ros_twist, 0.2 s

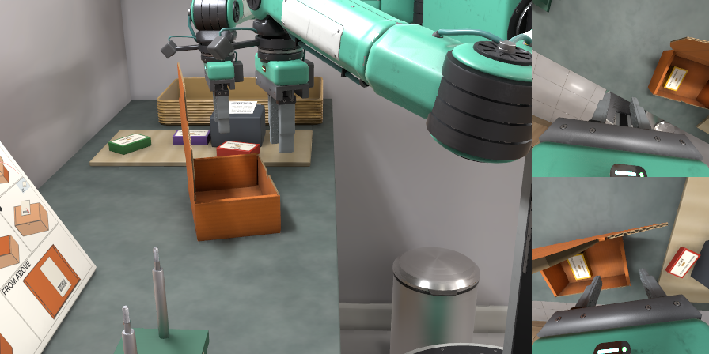R 556 -141 149, -1 1 -100, -1 -100 -1, 70. L 503 194 213, 1 1 -100, 10 -100 -1, 36. Base. Camera 678 1111 518, -15 -92 -36, -98 17 -3

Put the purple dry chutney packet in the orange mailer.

right_twist: {linear: {x: 0.011, y: -0.263, z: 0.004}, angular: {x: 0.03, y: -0.01, z: -0.24}}
right_gripper: {position: 0.070}
left_twist: {linear: {x: 0.000, y: 0.000, z: 0.000}, angular: {x: 0.00, y: 0.00, z: 0.00}}
left_gripper: {position: 0.036}
cmd_vel: {linear: {x: 0.000, y: 0.000}, angular: {z: 0.00}}
